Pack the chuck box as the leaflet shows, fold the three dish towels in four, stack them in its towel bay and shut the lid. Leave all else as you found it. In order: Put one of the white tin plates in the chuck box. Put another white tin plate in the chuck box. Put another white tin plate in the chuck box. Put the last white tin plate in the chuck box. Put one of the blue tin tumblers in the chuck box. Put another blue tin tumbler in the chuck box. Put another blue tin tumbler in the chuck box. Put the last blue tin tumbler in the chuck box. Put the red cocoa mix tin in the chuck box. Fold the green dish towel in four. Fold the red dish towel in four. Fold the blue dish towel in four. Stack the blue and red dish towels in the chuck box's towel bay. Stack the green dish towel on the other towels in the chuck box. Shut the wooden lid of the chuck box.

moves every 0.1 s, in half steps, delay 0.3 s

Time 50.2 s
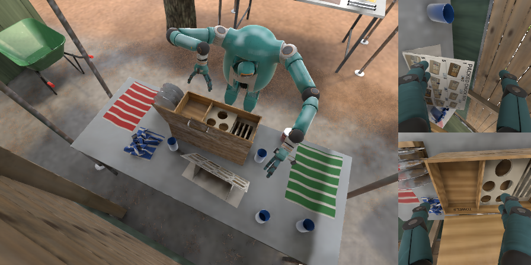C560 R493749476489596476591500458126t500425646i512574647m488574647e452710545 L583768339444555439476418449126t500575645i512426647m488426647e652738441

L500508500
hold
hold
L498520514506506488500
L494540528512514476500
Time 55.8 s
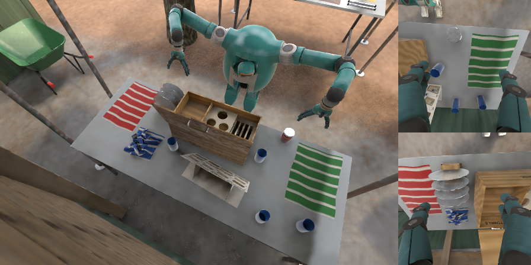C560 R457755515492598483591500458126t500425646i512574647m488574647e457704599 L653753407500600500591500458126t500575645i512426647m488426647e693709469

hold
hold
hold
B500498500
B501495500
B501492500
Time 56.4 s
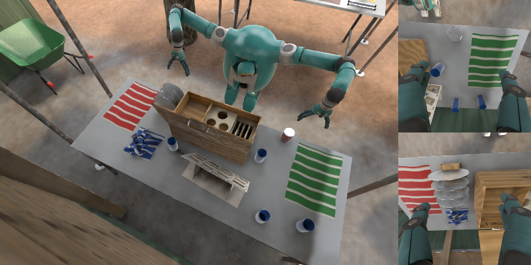C560 R457756515492598483591500458126t500425646i512574647m488574647e457704600 L653752407500600500591500458126t500575645i512426647m488426647e692709468

B502488500
B502484500
B503481500
B504478500
B504475500
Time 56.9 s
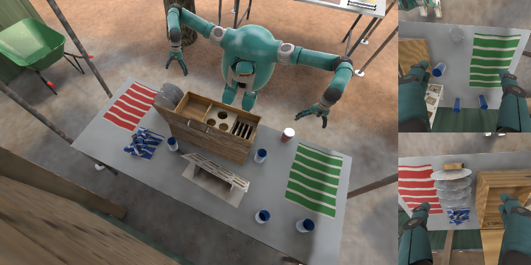C560 R453755516492598483591500458126t500425646i512574647m488574647e453704600 L649753408499600500591501458126t500575645i512426647m488426647e689709469

B504471500
B504469500
B505467500
B505465500
B506464500
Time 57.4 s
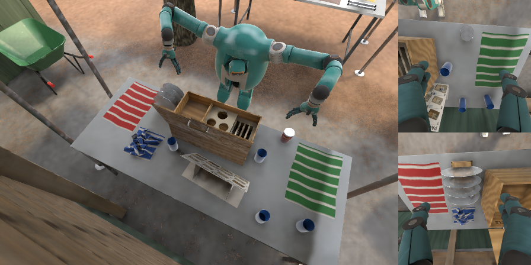C560 R440755520492598483591500458126t500425646i512574647m488574647e441704604 L636753412499600500591501458126t500575645i512426647m488426647e677709473

B506463500
B506462500
B506461500
B506461500
B505462500
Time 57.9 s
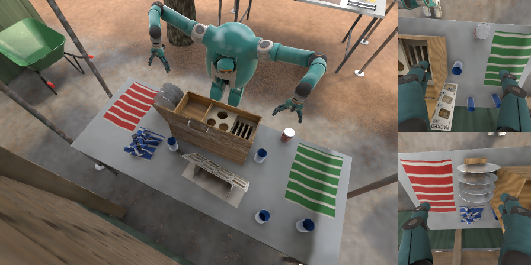C560 R421756526492598483591500458126t500425646i512574647m488574647e423704609 L617752417500600500591500458126t500575645i512426647m488426647e658709478

B505463500
B506463500
B506464500
B505466500
B504469500
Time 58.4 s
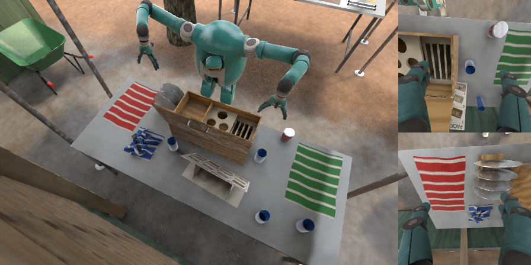C560 R401756532492598483591500458126t500425646i512574647m488574647e402704615 L597752423500600500591500458126t500575645i512426647m488426647e638709484

B504471500
B504474500
B504477500
B503480500
B503482500
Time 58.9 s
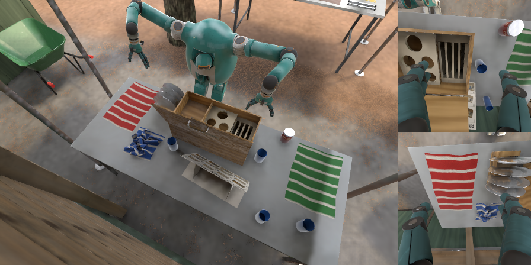C560 R384755537492598483591500458126t500425646i512574647m488574647e385704621 L580752428500600500591500458126t500575645i512426647m488426647e621709489

B502486500
B501490500
B501494500
hold
hold
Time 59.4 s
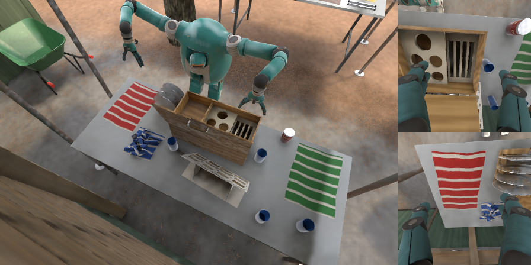C560 R374756540492598483591500458126t500425646i512574647m488574647e375704624 L570752431500600500591500458126t500575645i512426647m488426647e611709492

hold
hold
hold
hold
hold
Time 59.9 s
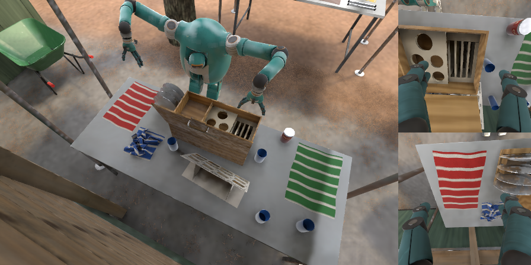C560 R374756540492598483591500458126t500425646i512574647m488574647e373704624 L570752431500600500591500458126t500575645i512426647m488426647e609709493

hold
E492502
E471509
E448517
E439520
E452516
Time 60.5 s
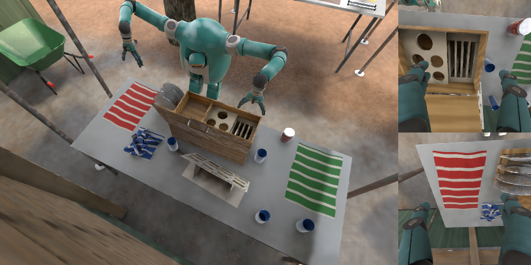C560 R374756540492598483591500458126t500425646i512574647m488574647e373704624 L569752431500600500591500458126t500575645i512426647m488426647e609709493

hold
hold
hold
hold
hold
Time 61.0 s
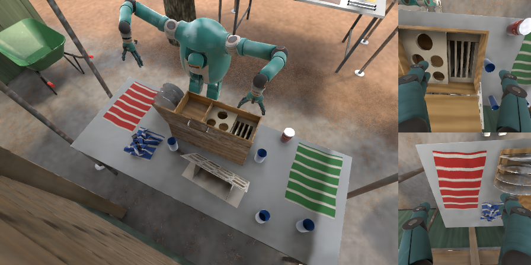C560 R374756540492598483591500458126t500425646i512574647m488574647e373704624 L569752431500600500591500458126t500575645i512426647m488426647e609709493

hold
L464498520497510503500t500497500i500503500m500503500
L428500540495522503500t500489500i500511500m500511500
L411504548495526505500t500488500i500512500m500512500
L411508547497526505500t500489500i500511500m500511500
L413508546497526505500t500492500i500511500m500511500
L413506546495526505500t500494500i500511500m500511500
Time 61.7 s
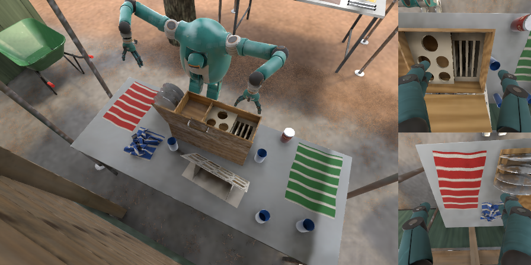C560 R374755540492598483591500458126t500425646i512574647m488574647e373704624 L562752435498600498587500451124t500571646i512430647m488430647e609708493

L413506546495524505500t500495500i500511500m500511500
L413506546497524505500t500494500i500511500m500511500
L413506546498526507500t500493500i500511500m500511500e470498473
L415506545496526507500t500492500i500511500m500511500
L415508545495524505500t500492500i500511500m500511500
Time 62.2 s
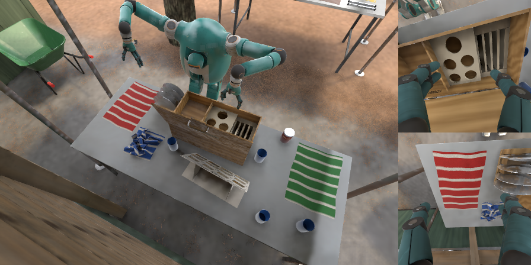C560 R374756540492598483591500458126t500425646i512574647m488574647e373704624 L538754448494600494573501432092t500557646i512448647m488448647e605709488

L415508545497526505500t500491500i500512500m500512500
L413508546497526505500t500491500i500512500m500512500
L414508550495526505500t500491500i500511500m500511500
L419512553497526505500t500490500i500506500m500506500
L424516556500528506500t500489500i500504500m500504500e441502472
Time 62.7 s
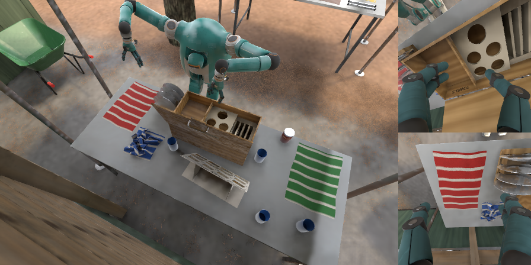C560 R374756540492598483591500458126t500425646i512574647m488574647e373704624 L515756460488599493555501416065t500547646i512464647m488464647e594709479

L427520561500530506500t500488500
L430522564499530504500t500493498i500507498m500507498
L430526564501530504500t500497500i500501500m500501500
L430526564501530504500t500498500
L432526564501530504500
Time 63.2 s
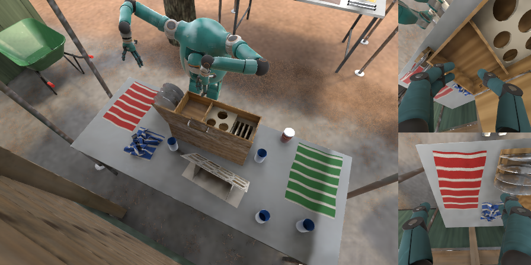C560 R374755540492598483591500458126t500425646i512574647m488574647e373704624 L493760474482598494532500405040t500531646i512474647m488474647e578711470

L433524566501530504500t500498500
L433524566499530504500
L430524564499530504500
L430524564501530504500
L432524564501530504500
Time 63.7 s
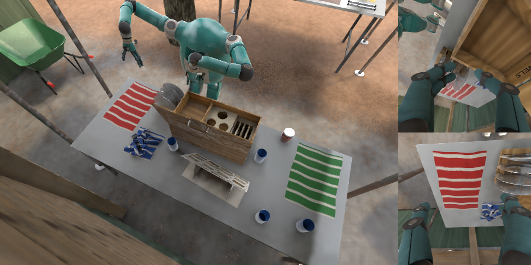C560 R374756540492598483591500458126t500425646i512574647m488574647e373704624 L474767492479598500504501400034t500527646i512475647m488475647e556715465

L432526564501530504500
L432526564500530506500e418514518
L433524566500530506500
L435522561501528504500
L460514537501516502500
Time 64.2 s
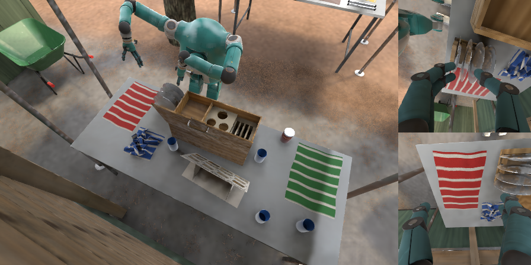C560 R374756540492598483591500458126t500425646i512574647m488574647e373704624 L455774509477597506476500403034t500526646i512475647m488475647e532721466

L487504512
hold
hold
hold
hold
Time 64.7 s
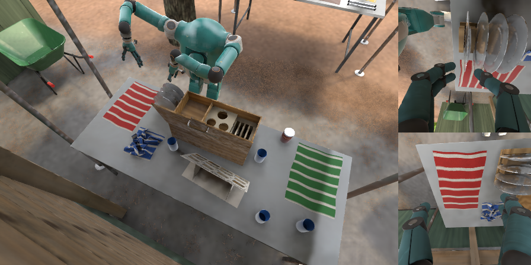C560 R374756540492598483591500458126t500425646i512574647m488574647e373704624 L442779521477597510458500409034t500526646i512475647m488475647e517723471

L500498500
L502496501
hold
L500498500
hold
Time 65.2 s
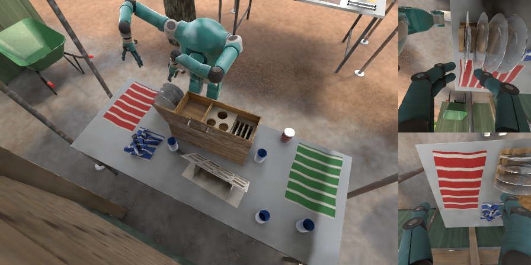C560 R374756540492598483591500458126t500425646i512574647m488574647e373704624 L443779521476597510458500409034t500526646i512475647m488475647e517723471

hold
L497516503493502504500
L493534504487502506500
L493542506485500506500
L493542506486500508500
L494542502487500506500
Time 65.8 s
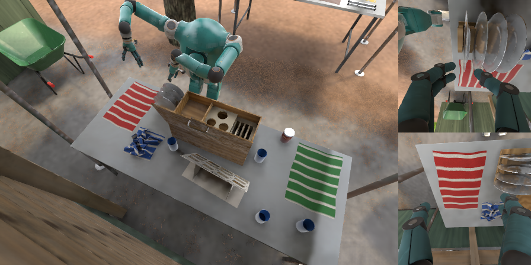C560 R374756540492598483591500458126t500425646i512574647m488574647e373704624 L442780521475596507457496410034t500526646i512475647m488475647e517723471

L494542502491500505500
L494540500495500503500
L496538499
L498524499
L500508500
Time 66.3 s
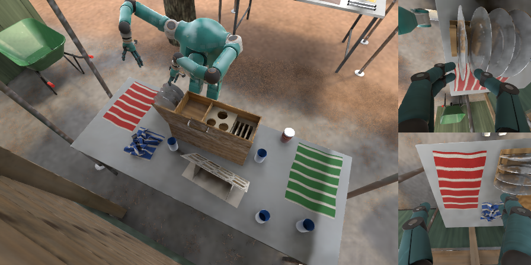C560 R374756540492598483591500458126t500425646i512574647m488574647e373704624 L440792521470595497458483411034t500526646i512475647m488475647e513727473

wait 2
Lt500495500i500505500m500505500
Li500506500m500506500
Lt500495500
Lt500495500i500506500m500506500
Lt500495500i500506500m500506500
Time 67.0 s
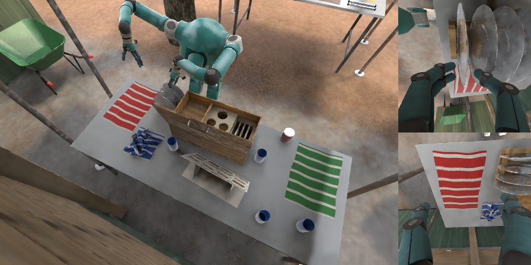C560 R374756540492598483591500458126t500425646i512574647m488574647e373704624 L440796521469595496458483411032t500526646i512476647m488476647e512730473

Lt500495500i500506500m500506500
Lt500495500i500506500m500506500
Lt500495500i500506500m500506500
Lt500495500i500506500m500506500
Lt500495500i500506500m500506500
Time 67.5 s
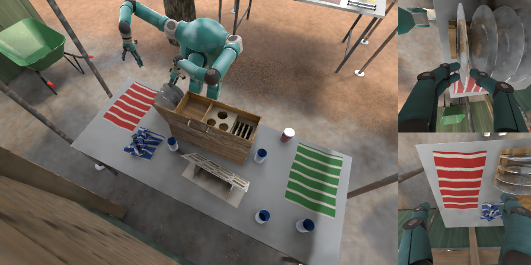C560 R374756540492598483591500458126t500425646i512574647m488574647e373704624 L440796521469595496458483411015t500517646i512485647m488485647e512730473

Lt500495500i500506500m500506500
Lt500499499i500502499m500502499
Lt500489495i500508496m500509496
Lt500479488i500516491m500516491
Lt500472483i500522488m500522488
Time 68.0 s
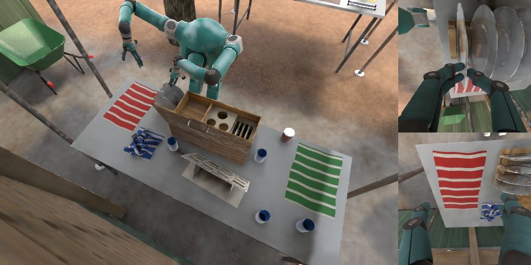C560 R374756540492598483591500458126t500425646i512574647m488574647e373704624 L440796521469595496458483411001t500511646i512493648m488493648e512730473

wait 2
L500488500
L500478500
L499474498
L499474498
L500474500
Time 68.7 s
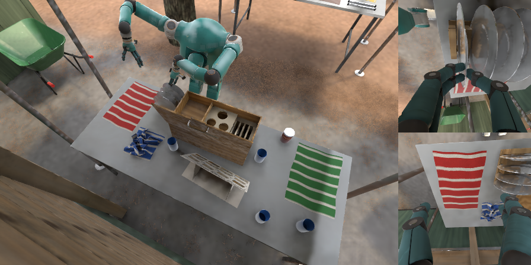C560 R374756540492598483591500458126t500425646i512574647m488574647e373704624 L440795521470595496458483411000t500509645i512494646m488494646e512730473

L500472500498500501500
L500464500e501470502
L500452500e503464503
L499438498e505460503
L499432498
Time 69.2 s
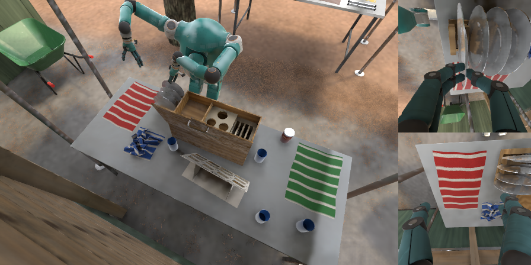C560 R374756540492598483591500458126t500425646i512574647m488574647e373704624 L440788521469595496458482411000t500509644i512494646m488494646e512726473

L499430498
L499426498
L499426498
L500428500
L500428500
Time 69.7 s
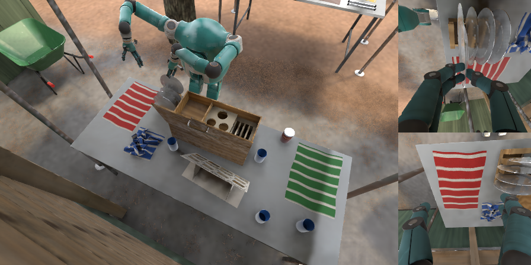C560 R374756540492598483591500458126t500425646i512574647m488574647e373704624 L440772521469595495458482411000t500509644i512494646m488494646e514715474

L499428498
L499428498
L499432498
L500458500
L500486500
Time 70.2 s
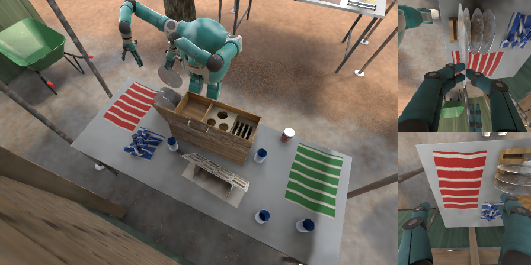C560 R374756540492598483591500458126t500425646i512574647m488574647e373704624 L440752521469595496458482411000t500509644i512494646m488494646e515705476

hold
hold
L514486467500490500500
L528472435500480500500
L534468418500476500500
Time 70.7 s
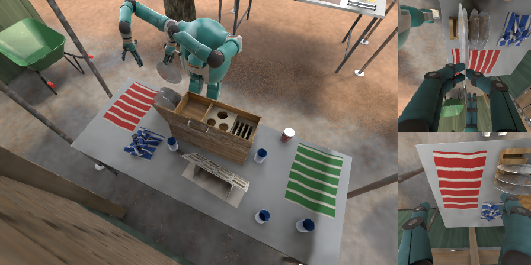C560 R374756540492598483591500458126t500425646i512574647m488574647e373704624 L440743521469595496458483411000t500509644i512494646m488494646e516700477

L537470420499474498500
L540474423499474498500
L544476426498474501500
L554484432498474501500
L564490437499472498500
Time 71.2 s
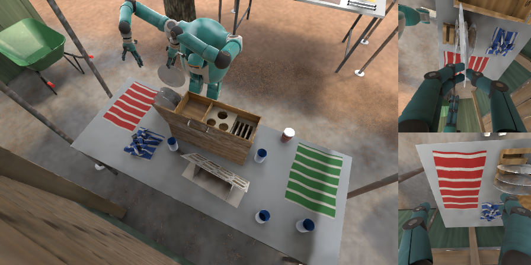C560 R374756540492598483591500458126t500425646i512574647m488574647e373704624 L447737505471595491474483405000t500509644i512494646m488494646e527698474

L569496442499472498500
L570500446500472500500
L571502448500470500500
L573500447499470498500
L573500447499472498500
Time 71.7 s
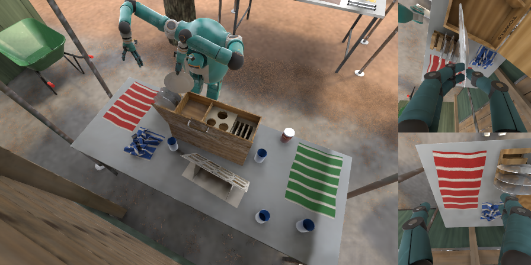C560 R374756540492598483591500458126t500425646i512574647m488574647e373704624 L462733487474595483498482402000t500509644i512494646m488494646e544698470

L572500446500472500500
L572500446500472500500
L572500446499472498500e567500517
L573500447499472498500
L573500447500472500500
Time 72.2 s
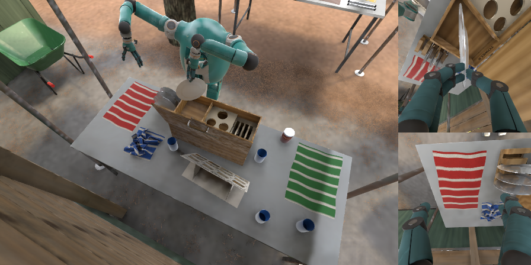C560 R374756540492598483591500458126t500425646i512574647m488574647e373704624 L482733473479595477525483405000t500509644i512494646m488494646e564700470

L572502446500470500500
L572498446499470498500
L572498446499472498500
L572500446498472499500
L572500446498472501500
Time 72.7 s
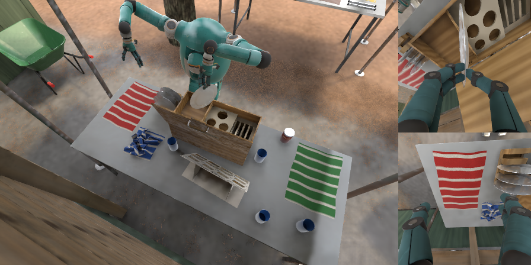C560 R374756540492598483591500458126t500425646i512574647m488574647e373704624 L502733458485595473549483415000t500509644i512494646m488494646e582701475

L573500447500472500500
L572500446499470498500t500475486i500522488m500522488
L570500446499470498500
L573500447500472500500
L575502449500476500500
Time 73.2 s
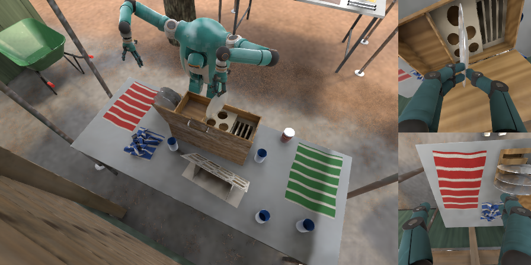C560 R374756540492598483591500458126t500425646i512574647m488574647e373704624 L522733443493595470570483430000t500509644i512494646m488494646e593703481

L576502451498480499500
L576506453498484499500
L577506455499488498500e525498522
L580508458499490498500
L578510460498492501500
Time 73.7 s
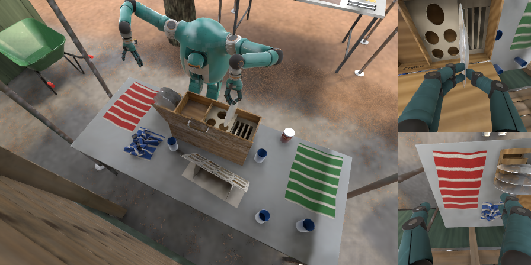C560 R374756540492598483591500458126t500425646i512574647m488574647e373704624 L542734429501595469584483449000t500509645i512494646m488494646e600705485

L577514461498494501500
L564528467499496498500
L547542475499496498500
L526550487
L510552497
